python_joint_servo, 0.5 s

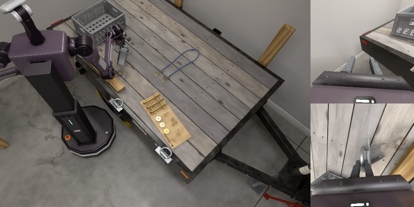R joints -3 17 16 111 53 -106 58, 411 -454 923, 19 -12 -97, -82 52 -23, 14. L joints -19 54 -34 113 31 -21 29, 481 271 878, 91 -3 -41, -12 -97 -21, 44. Torso joints 791. Base. Camera -886 -466 2246, 47 -11 -88, -16 -99 4
right.servo_j([-0.051, 0.293, 0.282, 1.937, 0.933, -1.849, 1.005])
right.gripper.move(0.014)
left.servo_j([-0.333, 0.939, -0.585, 1.968, 0.541, -0.373, 0.497])
left.gripper.move(0.044)
torso.move(0.791)
base.move(0.000, 0.000, 0.000)

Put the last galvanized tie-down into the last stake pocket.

right.servo_j([-0.185, 0.302, 0.263, 2.102, 0.959, -1.860, 1.057])
right.gripper.move(0.007)
left.servo_j([-0.331, 0.939, -0.585, 1.966, 0.539, -0.373, 0.499])
